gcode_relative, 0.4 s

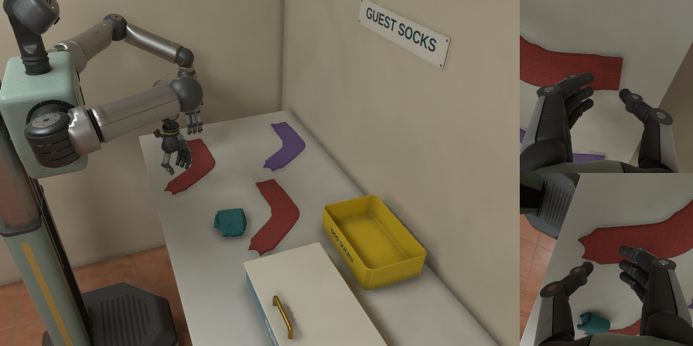R 396 115 86, 1 0 -100, 81 59 1, 38, tips 0 -29 145, 23 27 146, 0 27 146, -23 28 147. L 520 385 87, -1 0 -100, -2 100 0, 38, tips 0 29 145, 23 -27 146, 0 -27 147, -23 -27 146. Base. Camera 223 -1246 1017, 28 76 -58, 94 -35 -1

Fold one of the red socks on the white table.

T1 G91 G1 X0.1 Y-2.1 Z-43.7 A1.7 B-2.1 C0.0 S38.7
T2 G91 G1 X1.1 Y-1.3 Z-42.7 A-3.2 B-0.3 C0.0 S38.2
